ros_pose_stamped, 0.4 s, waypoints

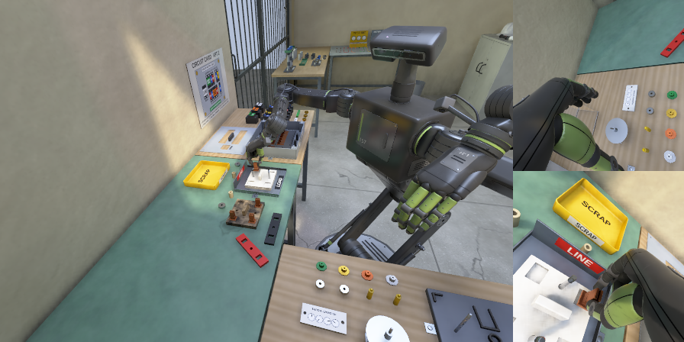R 453 -305 917, 0 0 -100, 80 -60 0, 4, tips 15 35 124, 15 63 125, 7 45 63, -10 43 56, -22 41 51. L 337 372 1172, 0 0 -100, -100 0 0, 96, tips 15 12 123, 21 -106 124, 4 -106 125, -13 -107 122, -28 -104 102. Base. Camera 739 587 1537, -25 -78 -58, -93 36 -8
right_pose: {position: {x: 0.4534, y: -0.3046, z: 0.9168}, orientation: {x: -0.896, y: -0.444, z: 0.001, w: 0.000}}
right_gripper: {position: 0.0038}
right_thumb: {thumb_x: 0.0152, thumb_y: 0.0352, thumb_z: 0.1236}
right_index: {index_x: 0.0154, index_y: 0.0632, index_z: 0.1252}
right_middle: {middle_x: 0.0066, middle_y: 0.0447, middle_z: 0.0628}
right_ring: {ring_x: -0.0099, ring_y: 0.0429, ring_z: 0.0558}
right_little: {little_x: -0.0218, little_y: 0.0413, little_z: 0.0510}
left_pose: {position: {x: 0.3367, y: 0.3717, z: 1.1717}, orientation: {x: 0.707, y: -0.707, z: 0.000, w: 0.001}}
left_gripper: {position: 0.0960}
left_thumb: {thumb_x: 0.0151, thumb_y: 0.0120, thumb_z: 0.1231}
left_index: {index_x: 0.0211, index_y: -0.1057, index_z: 0.1242}
left_middle: {middle_x: 0.0040, middle_y: -0.1062, middle_z: 0.1253}
left_ring: {ring_x: -0.0125, ring_y: -0.1069, ring_z: 0.1215}
left_little: {little_x: -0.0281, little_y: -0.1044, little_z: 0.1022}
base: {forward: 0.0000, left: 0.0000, turn_left: 0.000}

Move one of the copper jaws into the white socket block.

right_pose: {position: {x: 0.4572, y: -0.3057, z: 0.9114}, orientation: {x: -0.896, y: -0.445, z: 0.000, w: 0.001}}
right_gripper: {position: 0.0000}
right_thumb: {thumb_x: 0.0160, thumb_y: 0.0453, thumb_z: 0.1202}
right_index: {index_x: 0.0170, index_y: 0.0538, index_z: 0.1226}
right_middle: {middle_x: 0.0066, middle_y: 0.0447, middle_z: 0.0627}
right_ring: {ring_x: -0.0100, ring_y: 0.0432, ring_z: 0.0556}
right_little: {little_x: -0.0211, little_y: 0.0406, little_z: 0.0516}
left_pose: {position: {x: 0.3366, y: 0.3721, z: 1.1716}, orientation: {x: 0.707, y: -0.707, z: 0.000, w: 0.000}}
base: {forward: 0.0010, left: 0.0001, turn_left: 0.000}
